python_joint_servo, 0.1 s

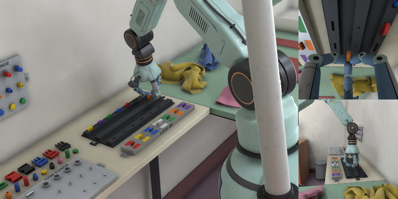R joints 38 47 88 -11 35 16, 413 -402 48, -5 -21 -98, 72 -69 11, 5, tips 0 -12 133, 10 6 133, -7 4 132. Torso joints 277. Base. Camera -176 1067 855, 34 -82 -46, -94 -34 -7
arm.servo_j([0.659, 0.819, 1.529, -0.195, 0.606, 0.279])
arm.gripper.move(0.005)
arm.move_thumb(0.000, -0.012, 0.133)
arm.move_index(0.010, 0.006, 0.133)
arm.move_middle(-0.007, 0.004, 0.132)
torso.move(0.277)
base.move(0.000, 0.000, 0.000)

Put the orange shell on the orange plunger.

arm.servo_j([0.691, 0.738, 1.727, -0.224, 0.493, 0.286])
arm.gripper.move(0.003)
arm.move_thumb(0.000, -0.011, 0.132)
arm.move_index(0.008, 0.004, 0.132)
